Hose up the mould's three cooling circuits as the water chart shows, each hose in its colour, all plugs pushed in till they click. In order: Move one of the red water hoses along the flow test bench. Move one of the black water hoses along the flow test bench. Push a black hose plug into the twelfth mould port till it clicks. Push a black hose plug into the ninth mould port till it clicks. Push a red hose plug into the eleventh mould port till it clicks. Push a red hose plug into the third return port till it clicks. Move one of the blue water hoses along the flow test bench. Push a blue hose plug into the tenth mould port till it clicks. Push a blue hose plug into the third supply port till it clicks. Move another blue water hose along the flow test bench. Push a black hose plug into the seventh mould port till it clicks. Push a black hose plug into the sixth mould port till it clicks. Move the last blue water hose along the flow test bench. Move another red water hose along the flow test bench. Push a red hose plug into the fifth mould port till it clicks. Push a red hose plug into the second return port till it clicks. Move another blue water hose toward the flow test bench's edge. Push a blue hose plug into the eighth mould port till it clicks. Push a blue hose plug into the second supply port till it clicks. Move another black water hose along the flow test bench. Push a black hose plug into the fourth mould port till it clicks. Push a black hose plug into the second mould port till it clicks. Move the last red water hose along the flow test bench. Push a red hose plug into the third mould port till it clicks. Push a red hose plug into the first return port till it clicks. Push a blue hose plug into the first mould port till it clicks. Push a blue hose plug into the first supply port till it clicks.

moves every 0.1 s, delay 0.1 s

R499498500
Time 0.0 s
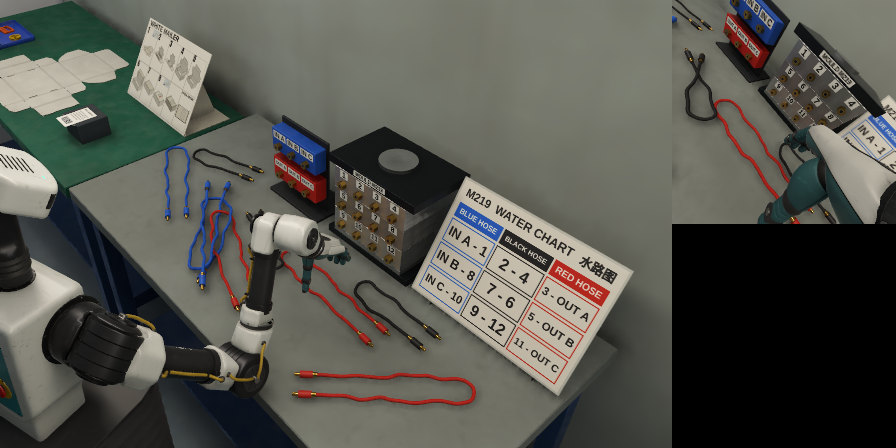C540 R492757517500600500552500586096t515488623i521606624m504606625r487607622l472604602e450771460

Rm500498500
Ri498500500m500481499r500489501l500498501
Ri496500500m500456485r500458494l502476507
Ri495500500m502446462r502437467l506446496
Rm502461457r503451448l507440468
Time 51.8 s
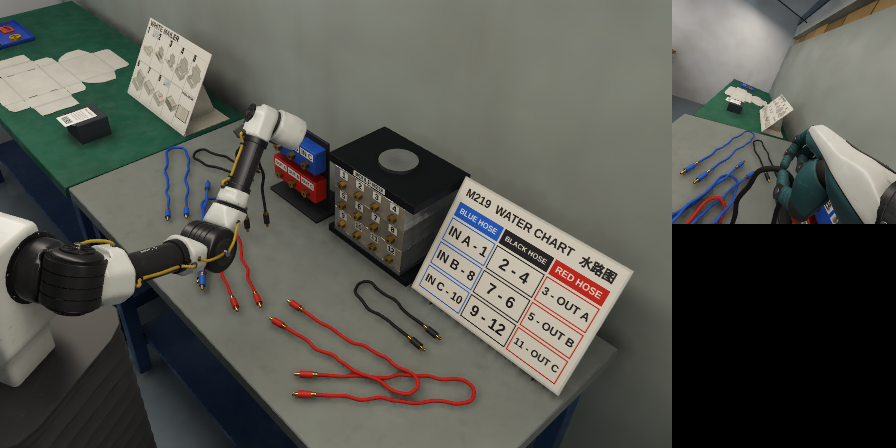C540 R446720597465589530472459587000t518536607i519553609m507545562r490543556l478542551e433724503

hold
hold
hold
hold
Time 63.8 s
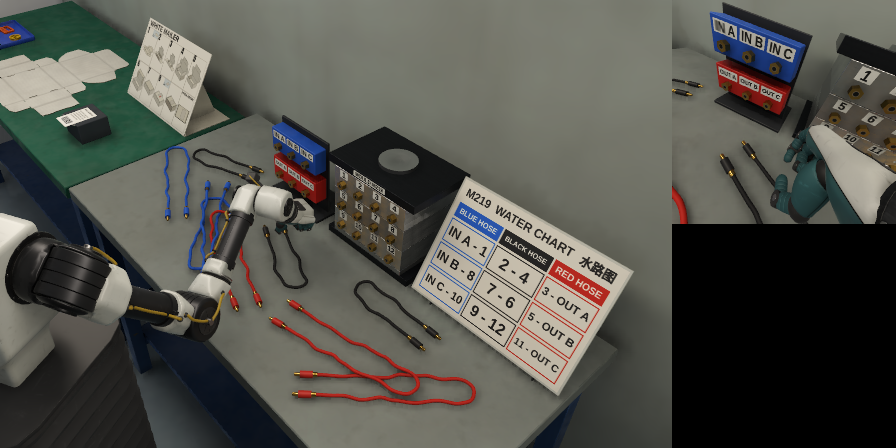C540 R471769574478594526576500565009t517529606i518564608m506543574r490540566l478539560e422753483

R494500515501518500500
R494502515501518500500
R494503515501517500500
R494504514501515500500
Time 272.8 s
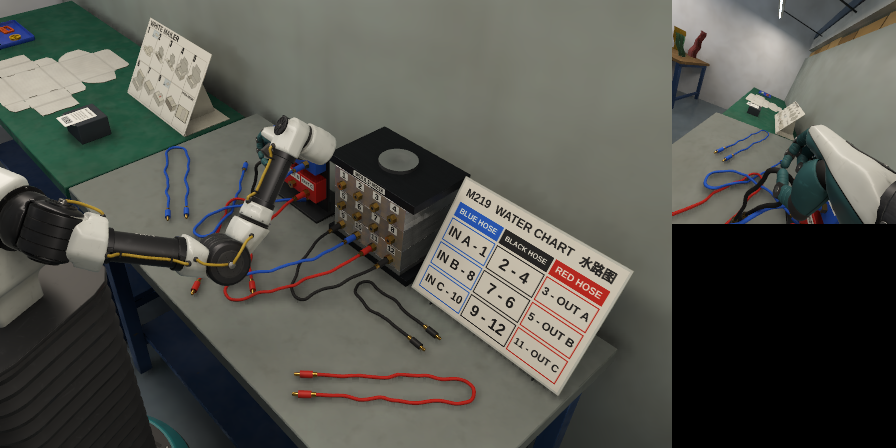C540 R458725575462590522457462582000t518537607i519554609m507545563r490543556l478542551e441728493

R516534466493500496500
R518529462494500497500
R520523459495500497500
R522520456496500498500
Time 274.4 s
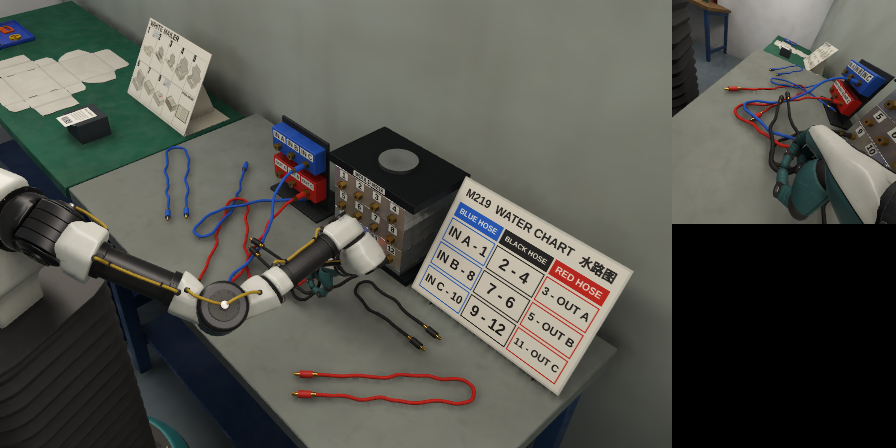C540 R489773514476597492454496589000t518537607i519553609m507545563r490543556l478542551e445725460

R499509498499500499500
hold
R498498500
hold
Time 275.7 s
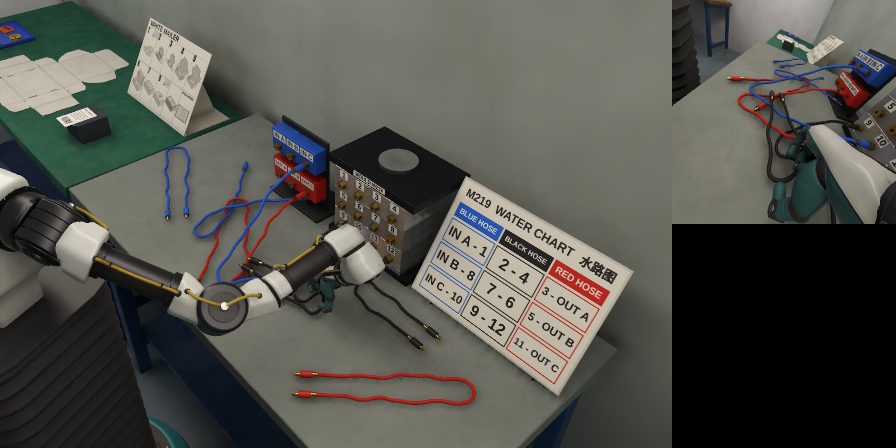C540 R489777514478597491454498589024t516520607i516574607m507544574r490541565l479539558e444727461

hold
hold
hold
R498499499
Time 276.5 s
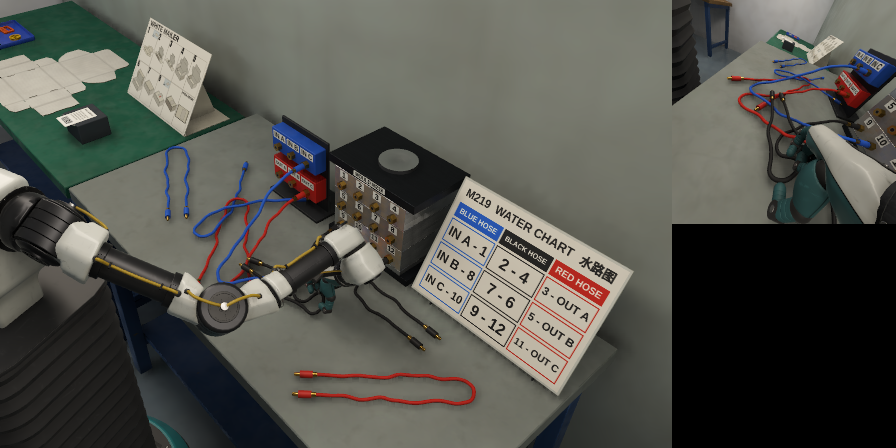C540 R490777514478597491454498589025t516519606i516574608m507544574r490541566l478539560e444727461

R498490500
R498487500
R498481500
R498477499
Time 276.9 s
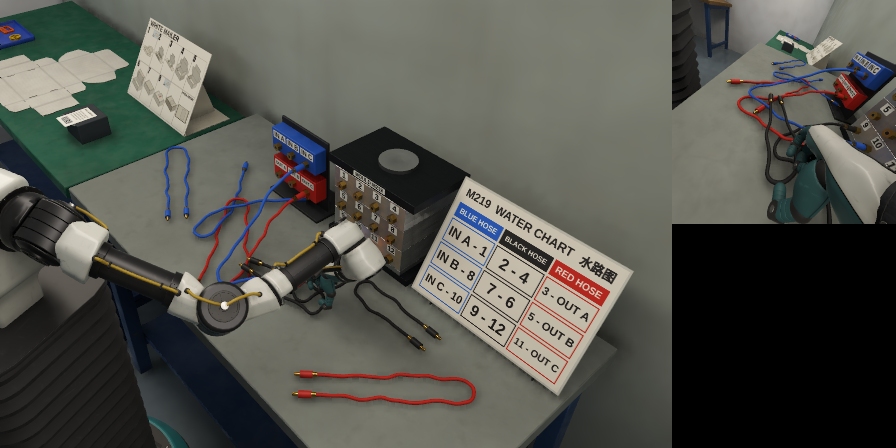C540 R489772514478597491454498589025t516519606i516574608m507544574r490541566l478539560e445725459

R498473499
R498473499
R498481500
hold
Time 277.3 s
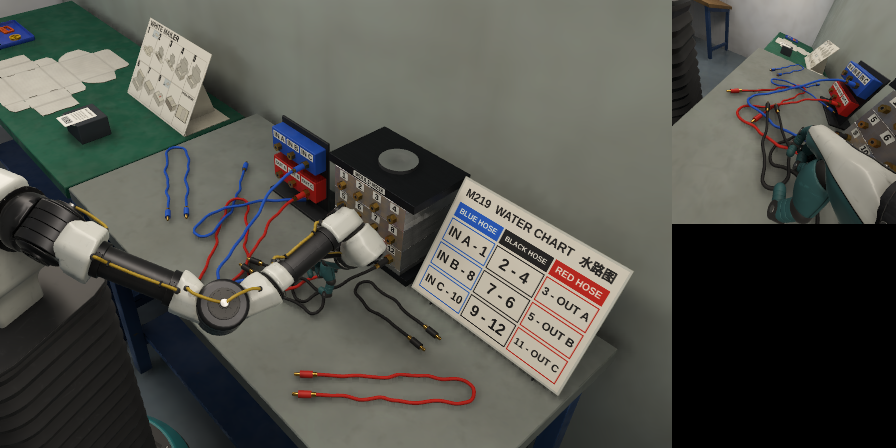C540 R489763514478597491454498589025t516519606i516574608m507544574r490541566l478539560e446720457

hold
hold
hold
R493493506500503500500t501505500i501495500
R487489513499506501500t501510500
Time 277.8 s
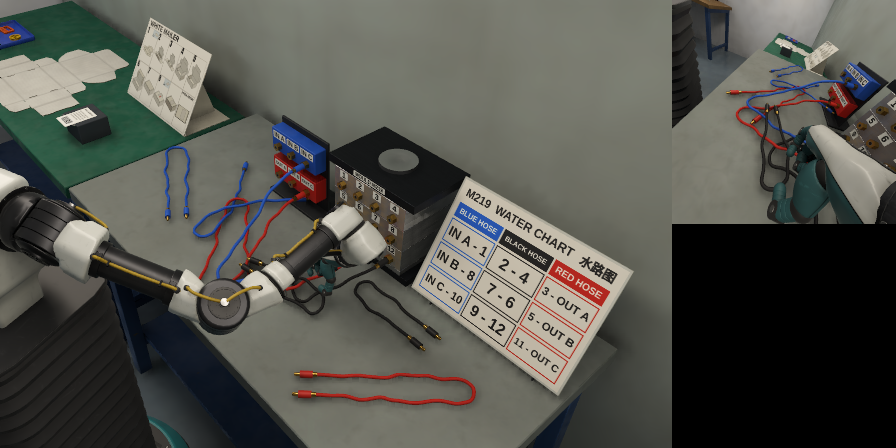C540 R489762515477597491455497589023t517520606i517573608m507544574r490541566l478539560e446720456

R481491519499511501500i501495500
R478496522499515501500i500495500
R477498522499517502500t500499500i500495500
R478498522500518503500t500498500
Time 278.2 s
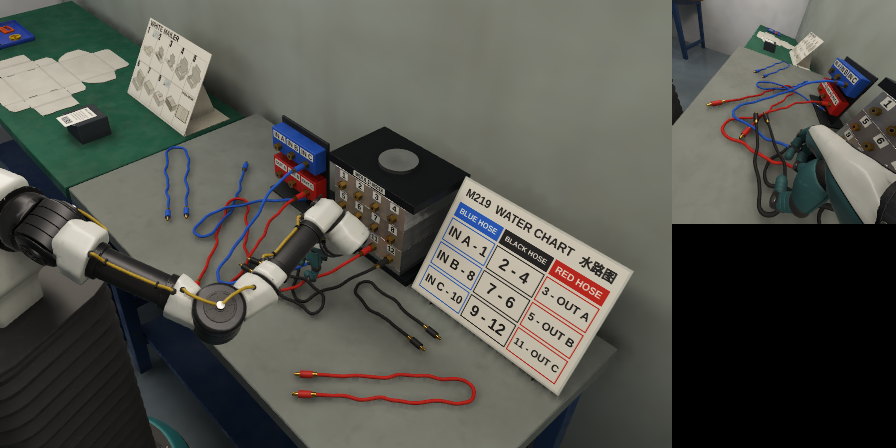C540 R481760524474596494473499596011t517529606i517566608m507544574r490541566l478539560e445717448

R479498522500518502500t500501500
R480499522500518502500t500500499i500498500
R480499521500518502500t500503499i501495498m500500498r500500498l501500498
R481499520500518502500t500501500i500501500m500500501r500500501l501500500
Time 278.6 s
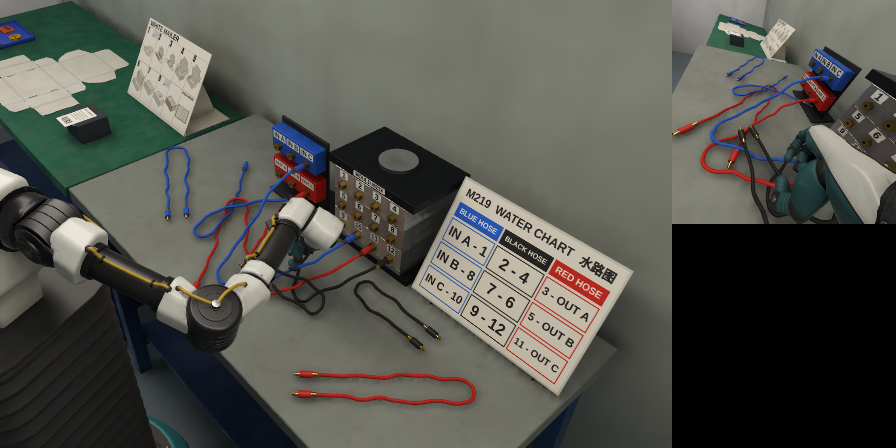C540 R472760533470595501499499600010t517529605i518563607m507544573r490541565l478539559e445712442

R481499519500518502500i500502501
R482500518500517503500l500500501
R483501517501516503500
R483502517501516502500
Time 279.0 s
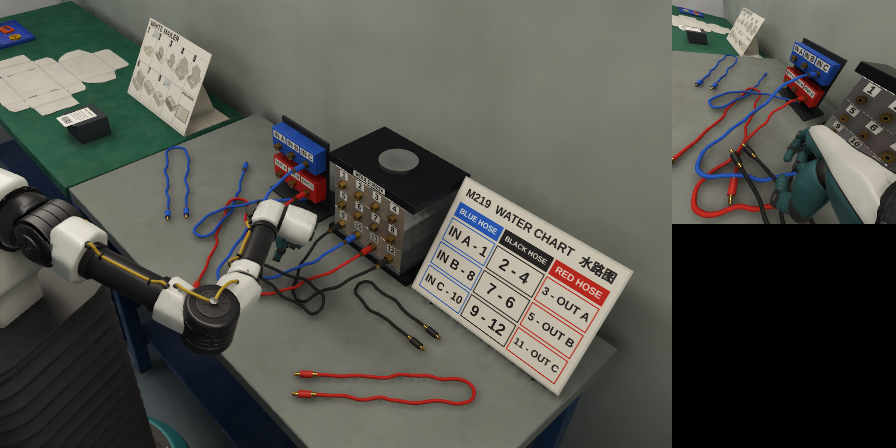C540 R465761541467594508524500597010t517530606i518565608m507544575r490541566l479539560e444711439

R483504517500516502500
R484507516500516502500
R487511514501515502500
R490513510501513501500
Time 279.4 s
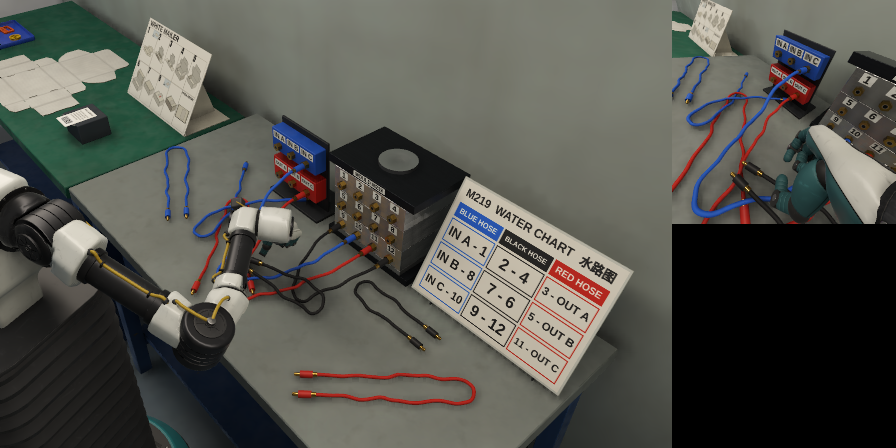C540 R459764547467593516545500589010t517530606i518565608m507544575r490541566l479539560e438726441

R494515506501509501500
R496515503500505500500
R498510501500502500500
R498505501500501500500
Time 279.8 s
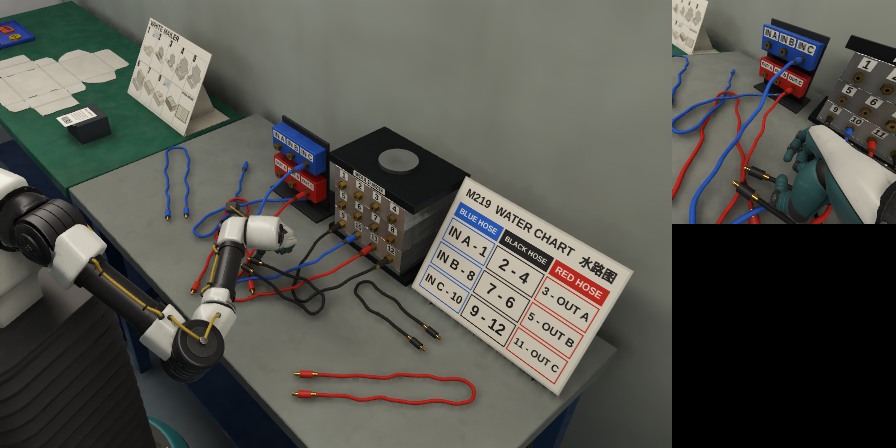C540 R458770549468593520553500585010t517530606i518565608m507544575r490541566l479539560e432737443

hold
R499500501
hold
hold
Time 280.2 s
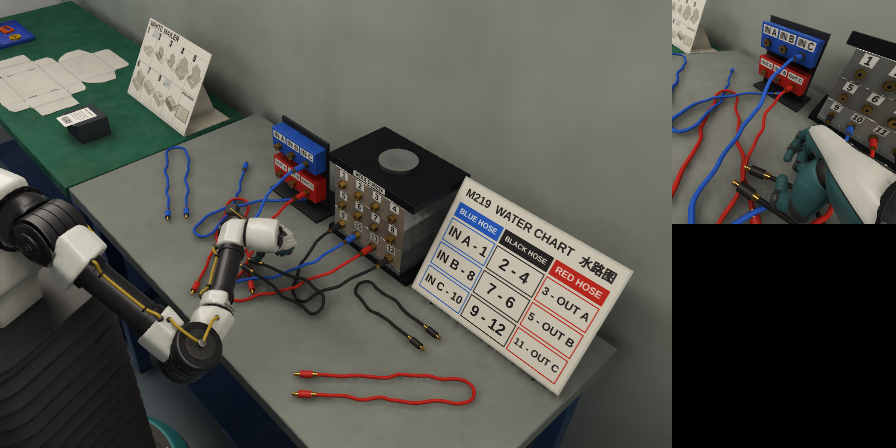C540 R458771549468593520553500585010t517530606i518565608m507544575r490541566l479539560e432738444

hold
hold
hold
R499499501
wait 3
R494511504498500501500
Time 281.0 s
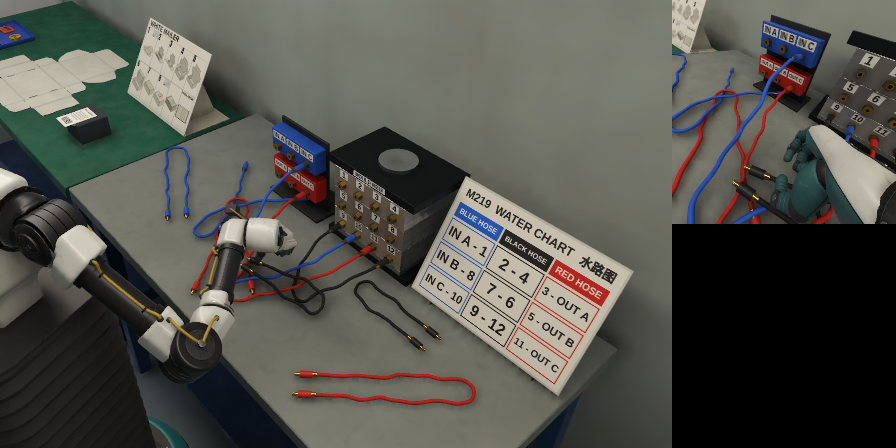C540 R458771549468593520553500585010t517530606i518565608m507544575r490541566l479539560e432738444

R489523508496500502500
R488529509495500503500
R491526508495500503500
R494520504496500502500
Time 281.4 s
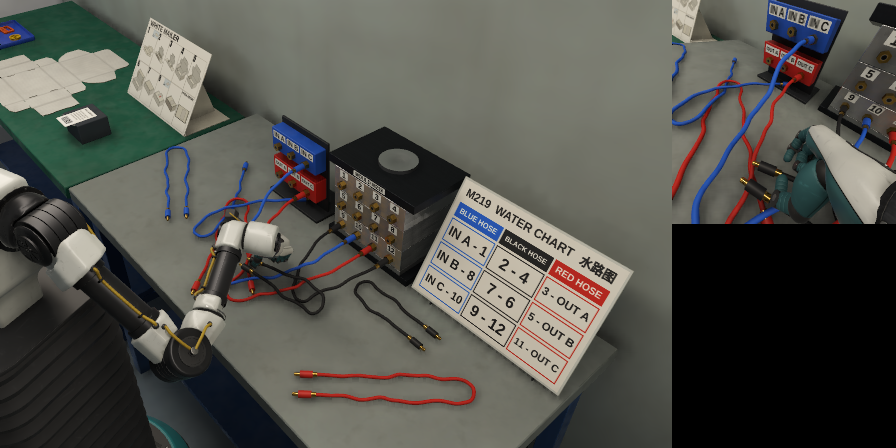C540 R454782552464592514553507584010t517530606i518565608m507544575r490541566l479539560e422752454

R497513501
R499506500
hold
Rt500500501
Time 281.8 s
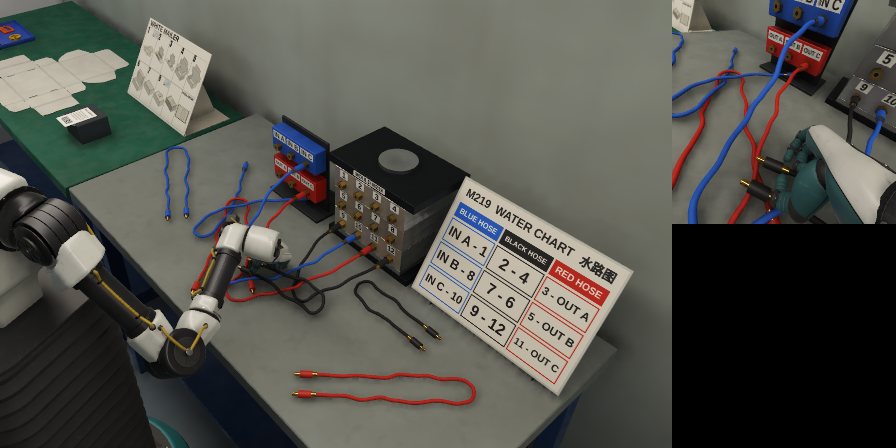C540 R453786553464592513553509584010t518530606i518565608m507544575r490541566l479539560e420754456

hold
hold
hold
Rt499500500
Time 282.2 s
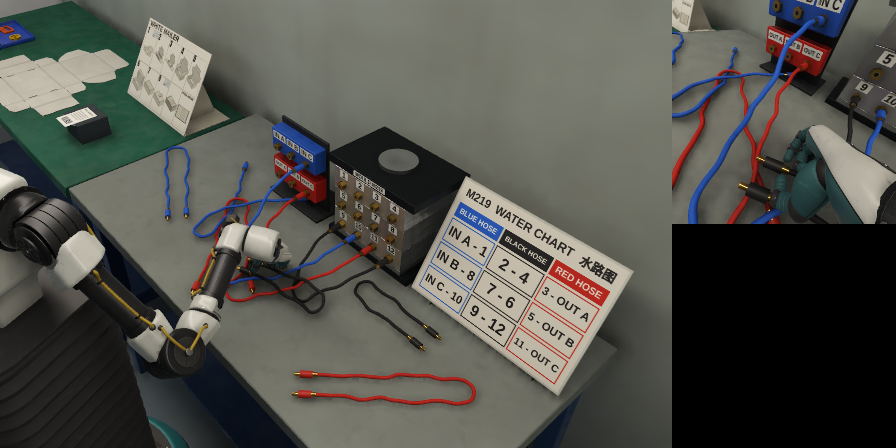C540 R453786553464592513553509584010t518529607i518565608m507544575r490541566l479539560e420754456

Rt499505500i500495500
hold
Rt500504500i501494500
Ri501494500
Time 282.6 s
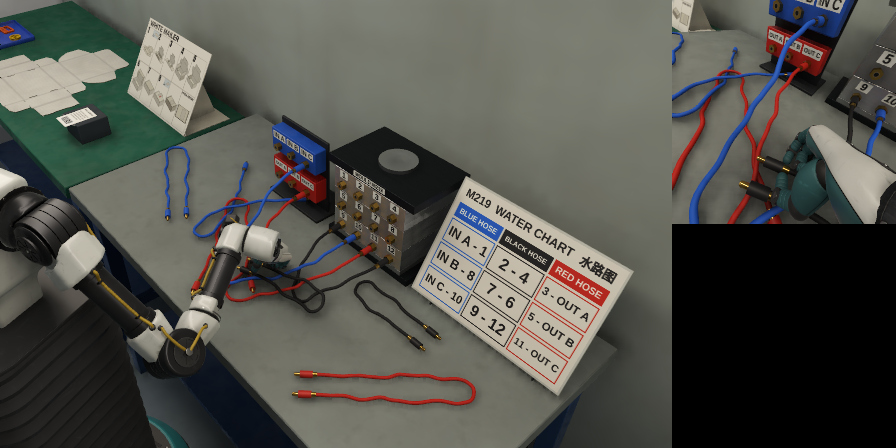C540 R453786552464592513553509584004t518533607i518560608m507544575r490541566l479539560e420754456

Rt500500498i501497498
Rt501509495i502491494m500500497r500500497l500500498
Rt501517491i503485490l501500497
Rm500500497r500500497
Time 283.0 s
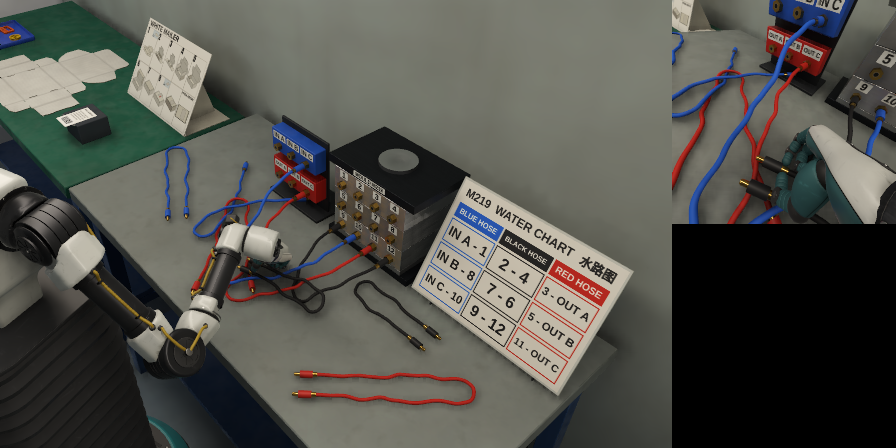C540 R453786552464592513553509584003t518533607i519557607m507544572r490541564l479539558e420754456

Rt502518490i503484490m500500497r500500497l501501497
Rt503519488i504483489m500500497r500500497
Rm500500497r500500497l500500498
Rt502520488m500500497r500500497l500500498
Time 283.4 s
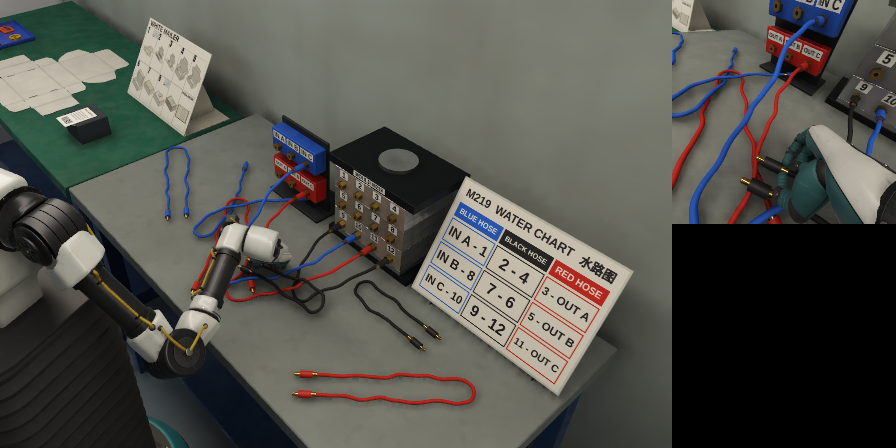C540 R453786552464592513553509584003t518533607i518557608m507544569r490540561l479540555e420754456

hold
Ri504482489m500500497r500501497l500501498
R500499500
R502498498i504482488m500500497l500501498
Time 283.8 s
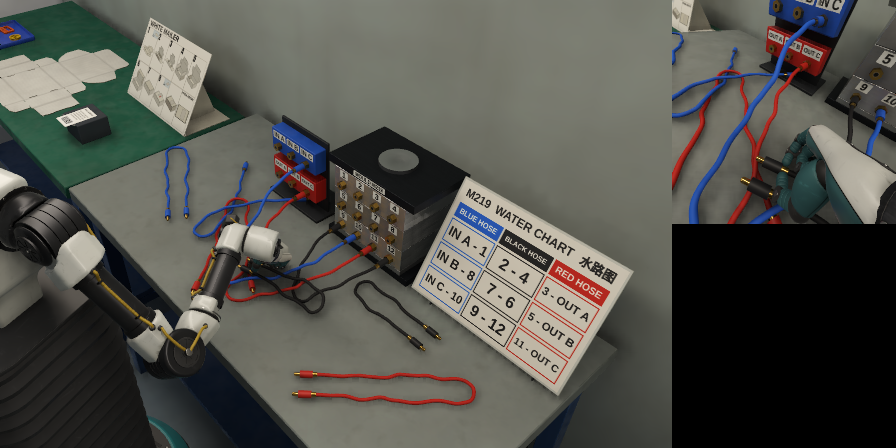C540 R453786552464592513553509584002t517533607i518557608m507544565r490541558l478540552e420754456

R505497496
R509497494i504481488m500501498r500501499l500501499
R512498493
R512499492
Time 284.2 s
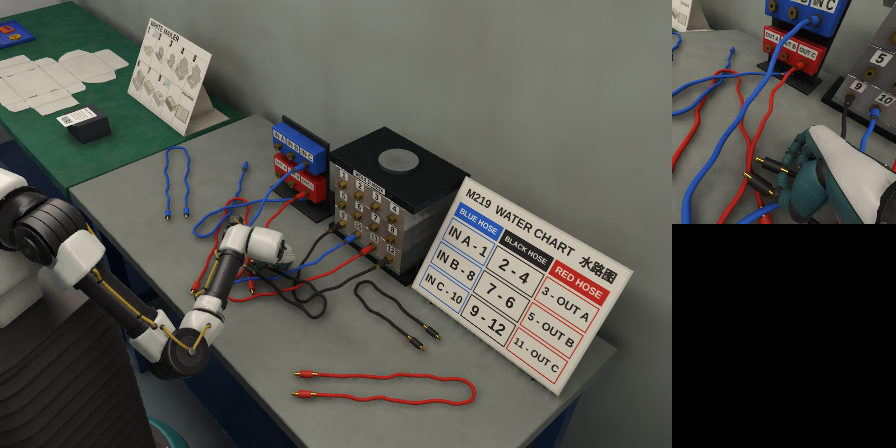C540 R457785550464592513553509584003t517533607i518557609m507545563r490542556l478542551e423750453

R510498493
R507495495t503521487i504481486r500501499
R505490497
R504485497
